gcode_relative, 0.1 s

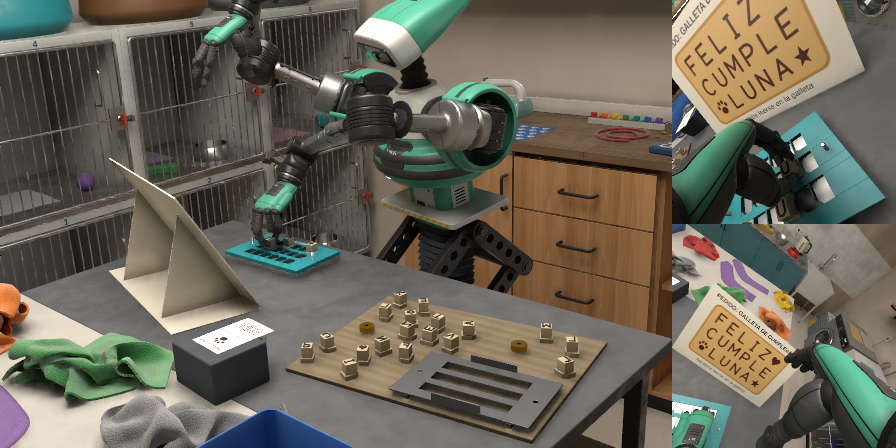R 479 -131 425, 0 0 -100, 100 0 0, 96, tips 15 -12 123, 21 106 124, 4 106 125, -13 107 122, -28 104 102. L 432 -93 44, 4 0 -100, -97 -22 -4, 15, tips 15 -32 124, 24 -62 125, 6 -62 125, -10 -43 56, -22 -41 51. Base. Camera 1272 1498 667, -52 -80 -32, -83 56 -6

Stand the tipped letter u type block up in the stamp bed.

T2 G91 G1 X0.2 Y0.0 Z-0.8 A0.2 B-0.2 C0.0 S0.1
T2 M100 (thumb) 0.2 3.6 1.2
T2 M100 (index) 0.2 -2.1 0.2
T2 M100 (middle) 0.7 -1.8 0.5
